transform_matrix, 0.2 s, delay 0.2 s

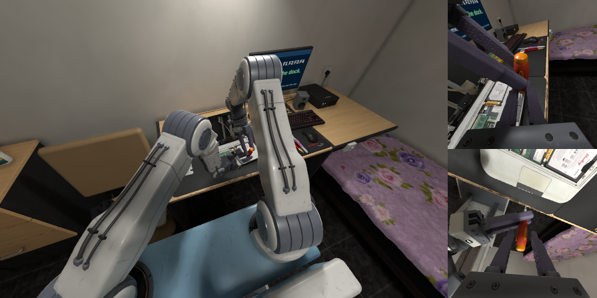R 644 -311 168, -51 -17 -85, 33 -94 -1, 36. L 649 -318 118, 32 -85 -42, -95 -28 -15, 15. Camera 234 -27 726, 62 -23 -75, -34 -94 0
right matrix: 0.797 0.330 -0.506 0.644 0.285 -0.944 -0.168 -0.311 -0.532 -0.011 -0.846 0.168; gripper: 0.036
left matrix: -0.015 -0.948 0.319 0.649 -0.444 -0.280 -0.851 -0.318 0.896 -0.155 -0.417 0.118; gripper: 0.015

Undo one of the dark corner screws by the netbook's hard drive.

right matrix: 0.828 0.505 -0.242 0.642 0.489 -0.863 -0.129 -0.312 -0.274 -0.012 -0.962 0.166
left matrix: -0.015 -0.947 0.319 0.649 -0.444 -0.280 -0.851 -0.317 0.896 -0.155 -0.417 0.118; gripper: 0.000
